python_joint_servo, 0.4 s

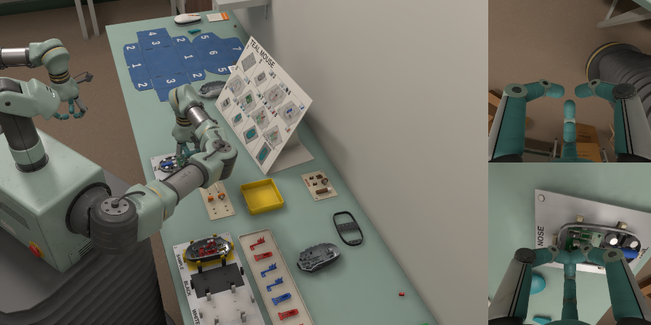R joints 77 4 -81 71 -143 114 83, 540 29 26, 0 0 -100, -57 82 0, 0, tips 0 -6 132, 6 4 132, -5 3 132. L joints 113 75 -110 123 -119 107 -61, 371 383 133, 0 0 -100, 28 -96 0, 18, tips 0 17 133, 14 -9 133, -15 -9 132. Torso joints 313. Base. Camera -338 -817 1175, 59 41 -70, 59 -81 1
right.servo_j([1.337, 0.073, -1.415, 1.244, -2.490, 1.984, 1.454])
right.gripper.move(0.000)
right.move_thumb(0.000, -0.006, 0.132)
right.move_index(0.006, 0.004, 0.132)
right.move_middle(-0.005, 0.003, 0.132)
left.servo_j([1.964, 1.313, -1.916, 2.144, -2.070, 1.873, -1.071])
left.gripper.move(0.018)
left.move_thumb(0.000, 0.017, 0.133)
left.move_index(0.014, -0.009, 0.133)
left.move_middle(-0.015, -0.009, 0.132)
torso.move(0.313)
base.move(0.000, 0.000, 0.000)

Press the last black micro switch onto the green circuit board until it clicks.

right.servo_j([1.343, 0.072, -1.418, 1.252, -2.487, 1.991, 1.458])
right.gripper.move(0.031)
right.move_thumb(0.000, 0.018, 0.109)
right.move_index(-0.023, -0.013, 0.095)
right.move_middle(0.023, -0.013, 0.097)
left.servo_j([1.967, 1.316, -1.915, 2.149, -2.071, 1.876, -1.071])
left.move_index(0.015, -0.009, 0.133)
left.move_middle(-0.015, -0.009, 0.133)
